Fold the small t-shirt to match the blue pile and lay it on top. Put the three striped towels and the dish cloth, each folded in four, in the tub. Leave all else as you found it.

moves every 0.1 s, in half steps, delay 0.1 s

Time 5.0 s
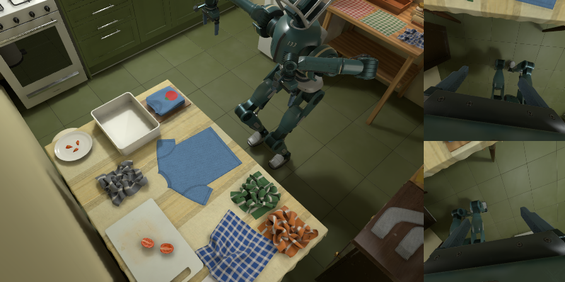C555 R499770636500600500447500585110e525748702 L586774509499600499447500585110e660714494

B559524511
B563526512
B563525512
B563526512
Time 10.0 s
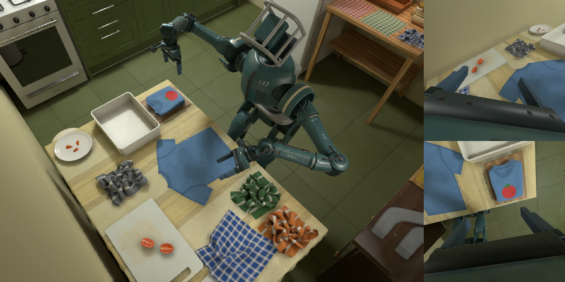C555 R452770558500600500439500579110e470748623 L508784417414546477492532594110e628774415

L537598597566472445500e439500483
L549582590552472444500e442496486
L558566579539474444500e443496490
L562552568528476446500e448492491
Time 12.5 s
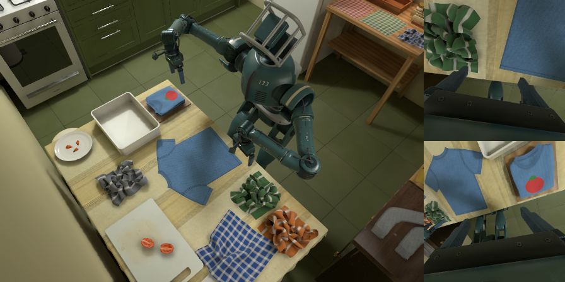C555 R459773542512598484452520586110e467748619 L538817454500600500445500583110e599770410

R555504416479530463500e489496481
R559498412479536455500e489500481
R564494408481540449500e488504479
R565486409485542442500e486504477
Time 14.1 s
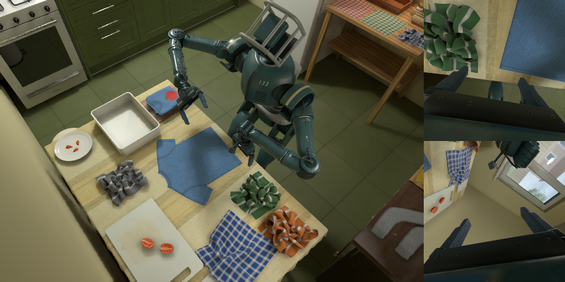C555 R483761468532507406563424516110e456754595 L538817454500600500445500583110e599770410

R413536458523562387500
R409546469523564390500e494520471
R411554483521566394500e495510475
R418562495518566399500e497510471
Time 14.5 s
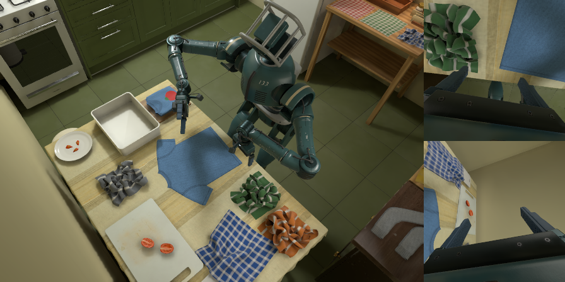C555 R465770460494513401486402488110e455759588 L538817454500600500445500583110e599770410

R427572509517568402500e496514477
R440574521518566409500
R456576531519564417500
R471576537520562424500
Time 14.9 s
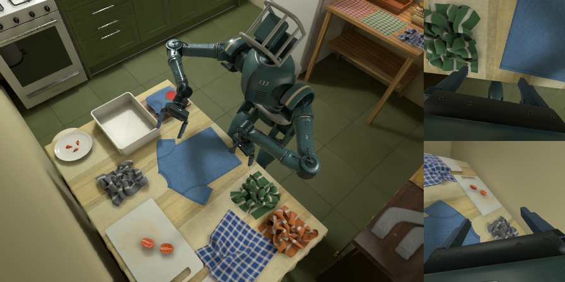C555 R451785462466540415422437501110e454761583 L538817454500600500445500583110e599770410

R488572541521560431500
R499566545520556437500
R510560546521550444500
R517552546522546451500
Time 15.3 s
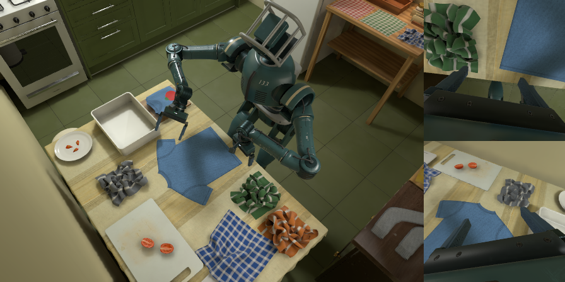C555 R449800471462570439408480533110e454764579 L538817454500600500445500583110e599770410

R523542543522540458500
R523534540520536465500e502512483
R522526536518530472500
R521520532518524477500
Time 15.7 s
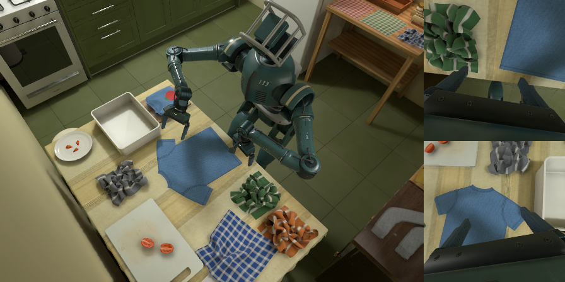C555 R454808480471587460418499558110e454766576 L538817454500600500445500583110e599769410

R519516526514520483500
R515510518510514487500
R510506512508508491500
R504502507505504496500
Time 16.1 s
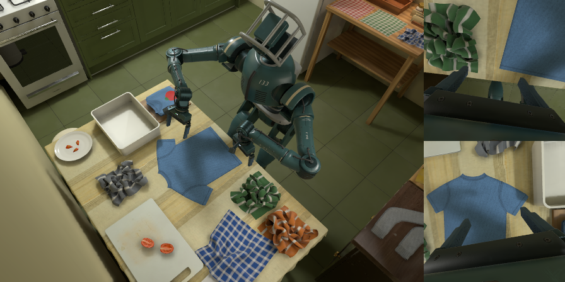C555 R457811485478593472427503568110e454767574 L538817454500600500445500583110e599769410

hold
hold
hold
R508500478497498500460 L499500506500500500460
R518502456497496500460 L498502510500500500460
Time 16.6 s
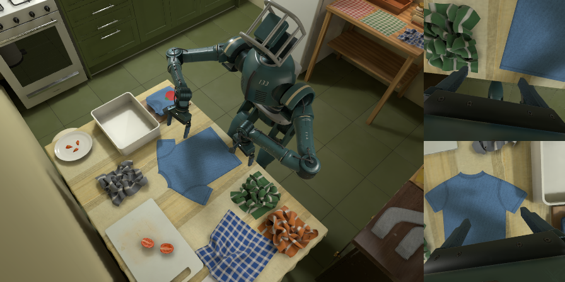C555 R458811486478594474427503569110e454767574 L538817454500600500445500583110e599769410

R527504436497492503460 L496504514500500500460
R531506425495490504460 L496506517500500500460
R534508419494490502460 L497508518500500500460
R536510421494490502462 L497512518500500500460
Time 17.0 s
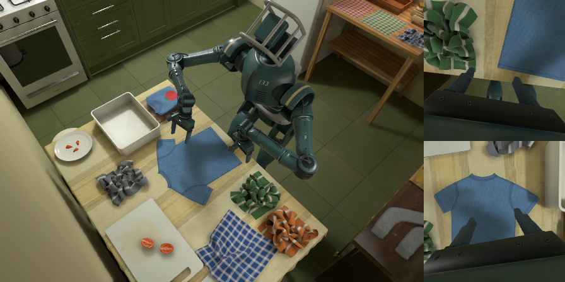C555 R463812474479593470424503565080e455768562 L538818456500600500445500583080e596770410

R536514421493490504500 L497514518500500500467
R534518422493490504500 L497516518
R534524422493488504500 L498520517
R533526423494488502500e530508439 L499524514
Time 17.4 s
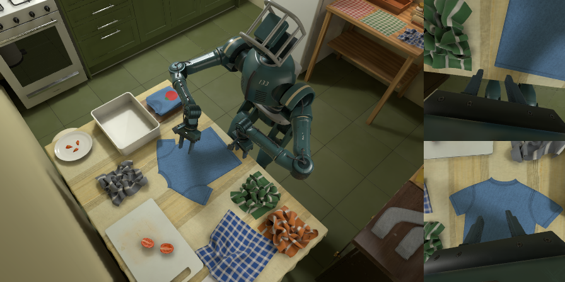C555 R470815457479591465419504559044e460770548 L537821460500600500445500583044e593772410

R534528425493488504500 L497526513
R535528427493488504500 L497528513
R536534428493488504500 L497532513
R535538429493488504500 L498536510
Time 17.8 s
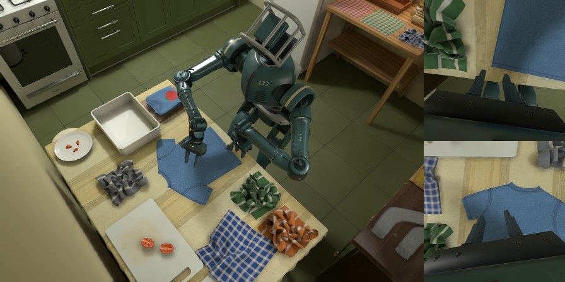C555 R476820442480589459415505552042e467773535 L537826463500600500445500583038e591776411

R536544431493488504500 L499538508
R536546434493488504500 L499538506
R535550439493488504500 L500542503
R534554443494490502500e554522458 L501544502
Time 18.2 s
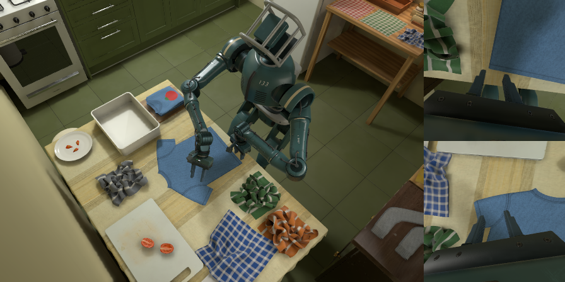C555 R485830426482586453410505543042e477778524 L536834465500600500444500583038e590780412

R525554455e552518465 L501544502
R518550469 L500540500
R512542480 L500532500
R510532487 L500522500
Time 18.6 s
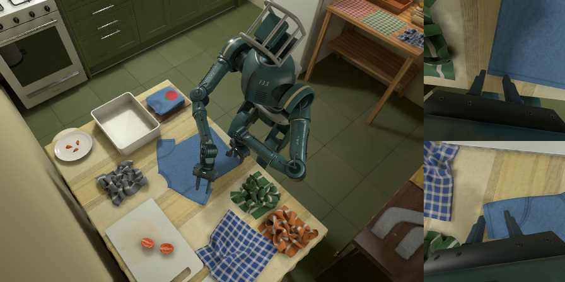C555 R490840416483585450408505539042e488783517 L536842465500600500444500583038e591784413

R505516493 L500512500
hold
hold
hold
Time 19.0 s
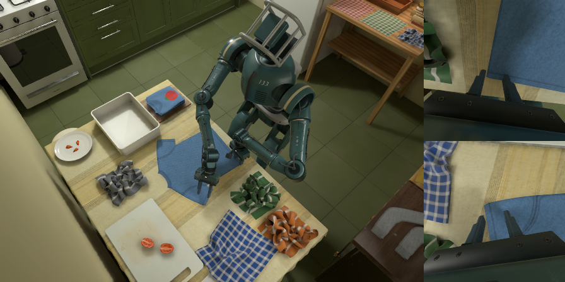C555 R492845414483585450408505539042e492785515 L536847465500600500444500583038e591786414

R500506500 L500506500
R500514500 L498512501
R502522499 L497520503
R502524499 L497524503
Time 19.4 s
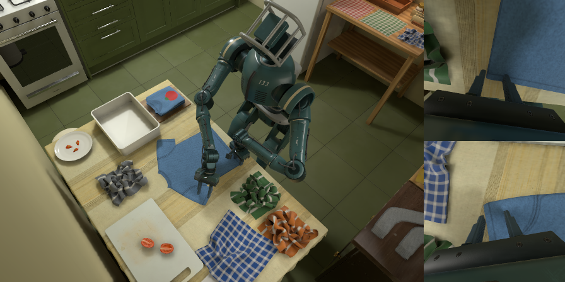C555 R491847414483585450408505539042e493786515 L536848465500600500444500583038e591786414

R504522499 L497522500
R503518500 L497518500
R502516499 L497522500
R502518499 L497526500
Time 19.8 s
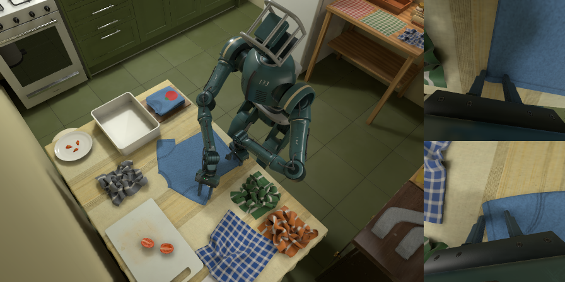C555 R492850414482585450408504539042e495787514 L535851466499600500445499583036e591787415

Le491506502
hold
R502518499
hold
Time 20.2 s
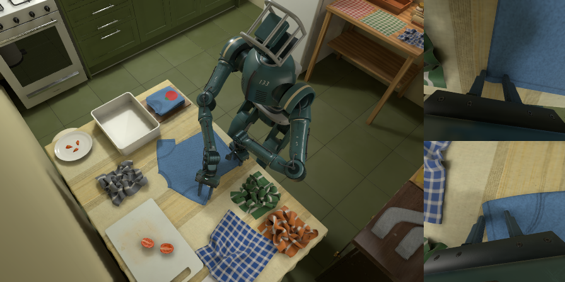C555 R492850414481584450408503539042e495788514 L535851466499600501445499583036e591787414

hold
R502516499 L497520500
R502512499 L497516500
R502510499 L497512500
R502506499 L497508500
hold
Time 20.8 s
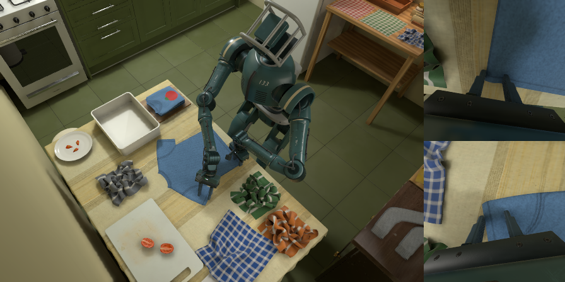C555 R492850414482585450408503539042e495788514 L535851466499600501445499583037e590787414

L497508500
hold
hold
hold
R497506503499500498495 L495508504499500498495
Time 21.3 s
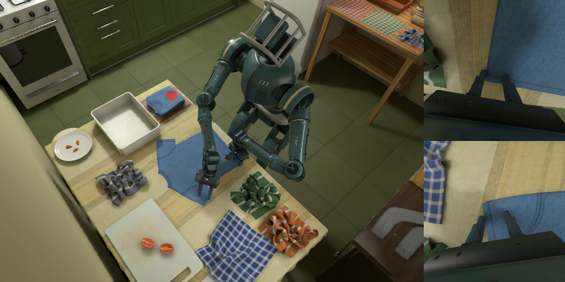C555 R492850414482585450408504539042e495788514 L535850466500600501445499583037e590787414

R491506505 L492508506
R488506505500500497495 L492508506497500500495
R488506505502500499495 L494508508498500501495
R485506507 L494508508500500500495
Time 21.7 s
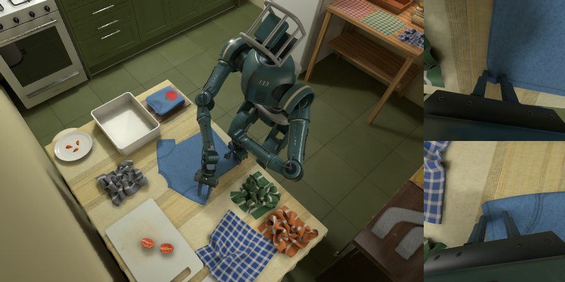C555 R491850414483585450408504539032e493788515 L534850467500600500445500583026e588787415

R487506506502500499495 L494508508500500500495
R488506505 L495508507500498500495
R493506504500502500495 L498508504500498500495
L498508501500500500495
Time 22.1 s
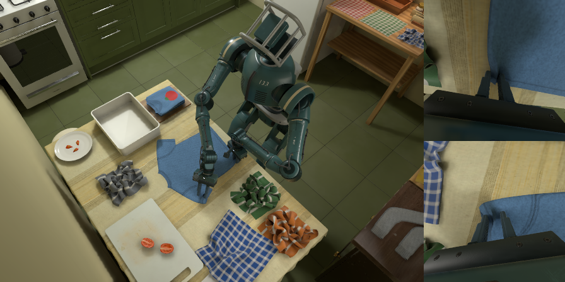C555 R489850415483585450408505539026e492788516 L533850468500600500445500583017e587788415

R498506501502500499495
R498506501502500499500 L500508497499500498497
R502506499502500499495
L502508496499500498497
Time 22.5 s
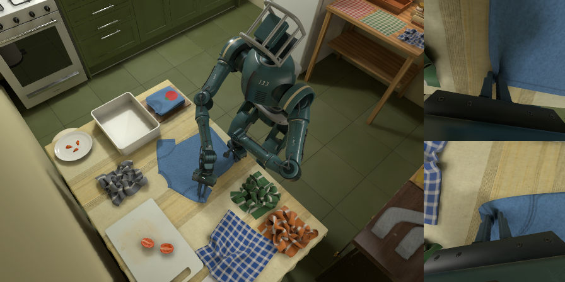C555 R488850415482585450408504539012e492788516 L533850469499600500445500583009e586788415

R503506500500500500497
L503508497499498498497
R500506500500500497497
hold
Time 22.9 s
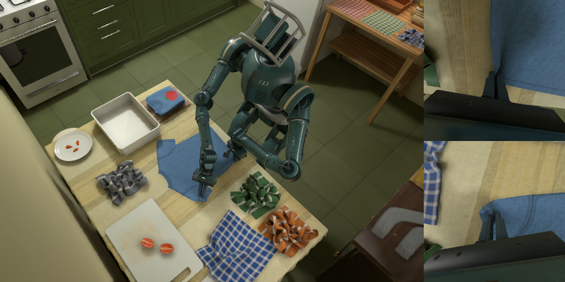C555 R489850415482584449408504539004e492788516 L533850469499600500444500583004e586788415

R500506500502500499500
hold
R500504500500500500497 L503506497500500497505
R498492504502502499500 L502502499
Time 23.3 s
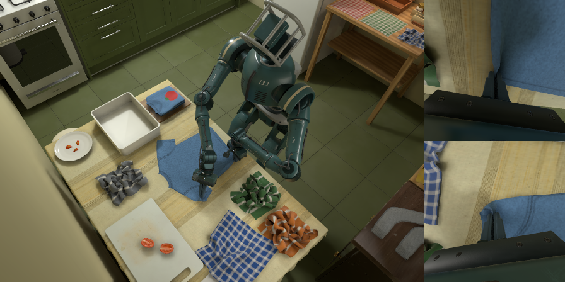C555 R489850415483585450408504539002e492788516 L533850469499600500444500583004e586788415

R494478508502504499500 L498496501499500498500
R489462515500508497505e469476510 L498490504496500498500
R484454521500510497500 L495484507
R482454525503512497500 L494484508497500497500
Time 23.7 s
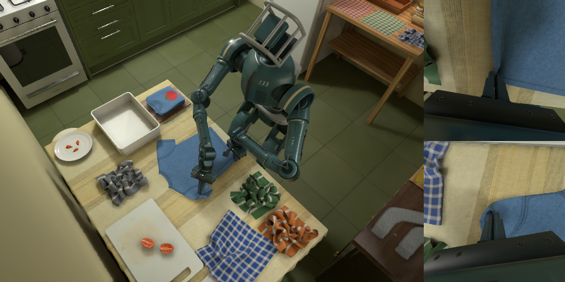C555 R487845417482585451410505543003e488786517 L533849469501600499444502583004e585788416

R481458527503514497500 L494486508496500498500
R479460531502514496500 L494488508495500497500
R476464533502516496500 L493488511495502497500
R473466536503518495500 L492488509495500497500
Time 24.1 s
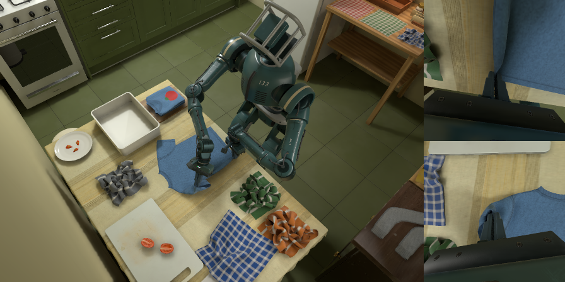C555 R483835424479586454415507552003e481781522 L531846471503600496444505583004e580787417

R472472539503518495500 L492490509495500497500
R471476543503520495500 L493492511493500495500
R471482543503520495500e472486529 L492492512493500495500
R469488544503522495500 L490494513493500495500
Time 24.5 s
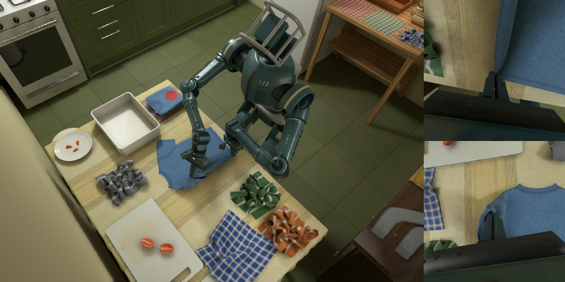C555 R477829432476588459423509564003e474779527 L530844474506599491445510583004e574787419

R467496545503522495500 L490498513493500495500
R466504547503522495500 L492500512493500495500
R469510547503522495500 L492500512493500495500
R470516546503522495500 L492502512492500496500
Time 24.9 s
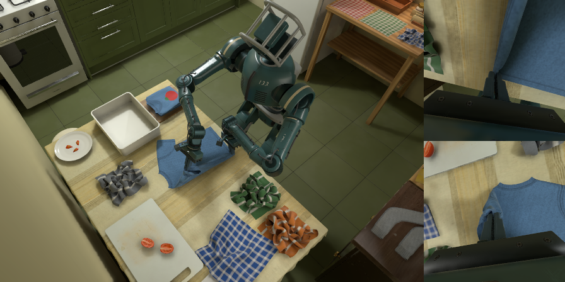C555 R471829441474590464433510574003e469778534 L528843476509599487445515582004e568788422

R471522543503522495500 L492504512492500496500
R472528541503520495500 L492506512495500497500e472490513
R474534537502518496500 L493508511496500495500e473486512
R477540535502516496500 L494508508495502497500e476490512
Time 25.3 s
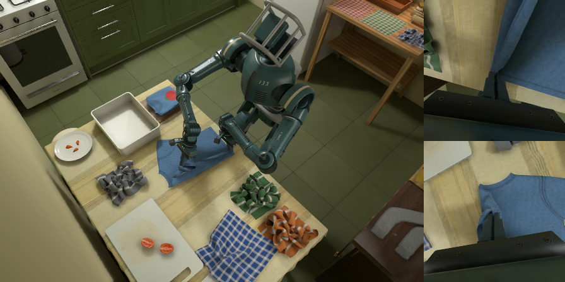C555 R464834451472591471448511584003e466780540 L526844479512598482445522581004e561787425

R479542531502514496500 L494510508496500498500e479494512
R484540524502512496500 L495510507496500498500e484494508
R487534519502510499500 L495510504
R490528513 L498508504
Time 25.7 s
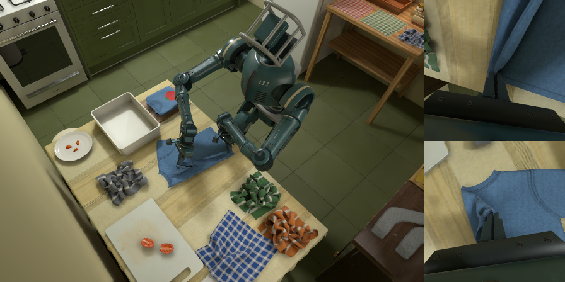C555 R460842457472593474456512589003e465784545 L525846481514597479446525580004e557785428

R494520508500504500500 L500506503499500498500
R498510504
Re497494500
hold
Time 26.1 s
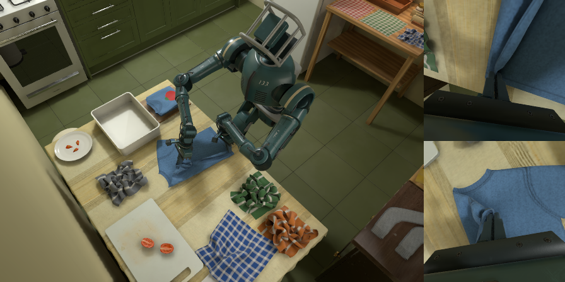C555 R459846459472593475459512590003e465786546 L525847481514597478446526580004e556786429

hold
hold
hold
R501490494 L502500499
R505480488 L503498497
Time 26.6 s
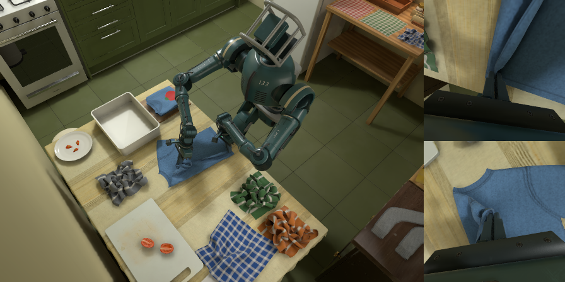C555 R459846459472593475459511590003e464786546 L525847481514597478446526580004e556786429

R510470481 L502496496
R512466480 L503496495
R514464476 L505496493
R515466472 L505496493
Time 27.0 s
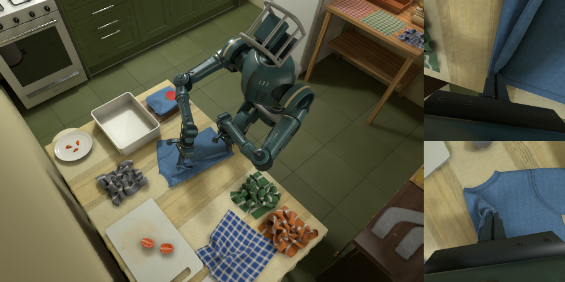C555 R461839455472593475459512590003e465783543 L526846480514597478446526580004e557786428

R517468470 L505494493
R518470469 L505496493
R520476468 L506496492
R522480464 L506498492
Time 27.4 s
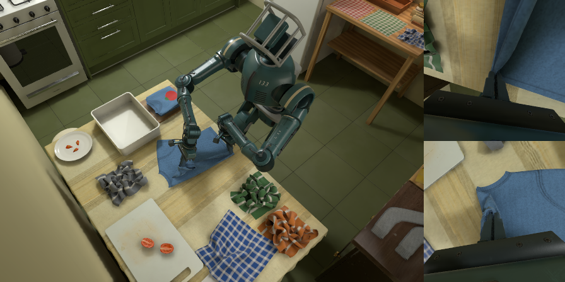C555 R465832448472593475459512590003e468780537 L527846479514597478446526580004e558785427

R523482462 L507498489
R520484465 L505498491
R511494478
R501508494 L498500501
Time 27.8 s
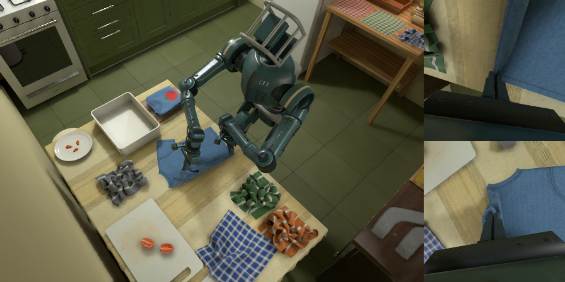C555 R469829441472593475459511590003e473778529 L528845477514597478446526580004e560784425

R491522510e492502512 L495502507
R482528523e484506524 L495504509
R479530525 L495504509
R479536528 L495506509
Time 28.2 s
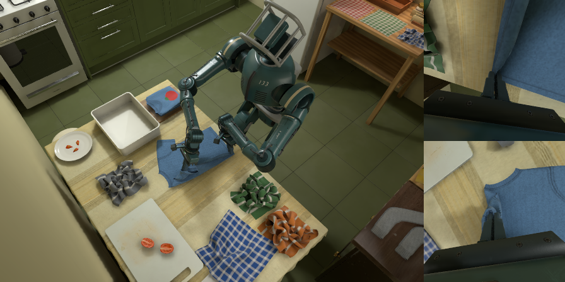C555 R467833443471593475459512590003e472779531 L527845478514597478446526580004e559785426

R479536525 L495506509
R482534525 L495506507
R484530521 L495504504
R488528517 L498504504
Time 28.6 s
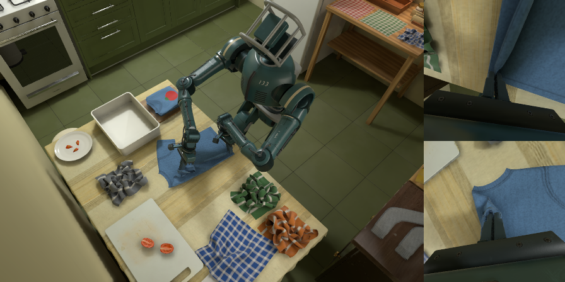C555 R463841449472593475459512590003e469783536 L526847479514597478446526580004e557786428

R490522513 L500504503
R494514508
R497508505
hold
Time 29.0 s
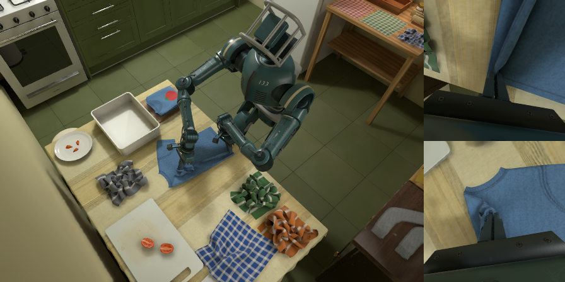C555 R461845451472593475459512590003e468785539 L526847480514597478446526580004e557786428

R500500500
hold
R500498500500500500527 L500500500500500500520
R498498501 L498500501
R497500503 L497500503
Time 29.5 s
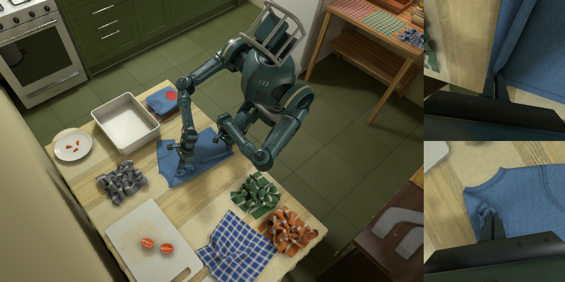C555 R461845451472593475459512590003e468785539 L526847480514597478446526580005e557786428

hold
R500500503 L500500503
R498500510 L495502509
R493502519 L488502517
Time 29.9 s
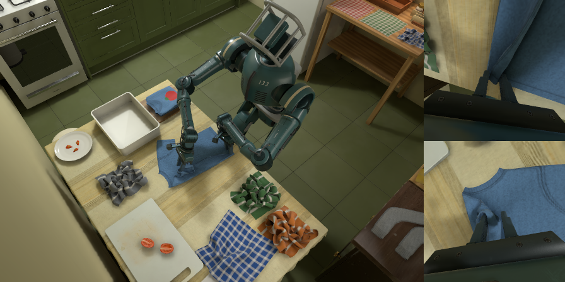C555 R461845452472593475459512590030e468785540 L525847480514597478446526580024e557786428

R486502530 L481502524
R481500539 L480500529e471498524
R476496546 L478496534e465486527
R474488550 L476490533e462476526
